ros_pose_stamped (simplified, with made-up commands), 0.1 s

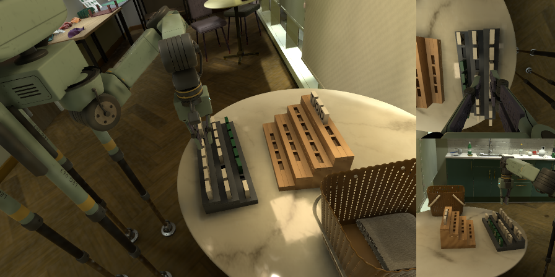R 529 -100 934, 1 0 -100, -100 -4 -1, 17. Base. Camera 596 -577 1346, -9 75 -65, 98 -6 -19
pose: {position: {x: 0.5291, y: -0.1001, z: 0.9345}, orientation: {x: -0.722, y: 0.692, z: -0.003, w: 0.006}}
gripper: {position: 0.0173}
base: {forward: 0.0000, left: 0.0000, turn_left: 0.000}

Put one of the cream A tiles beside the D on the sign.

pose: {position: {x: 0.5131, y: -0.1023, z: 0.8951}, orientation: {x: -0.724, y: 0.690, z: 0.002, w: 0.000}}
base: {forward: -0.0001, left: 0.0001, turn_left: 0.000}
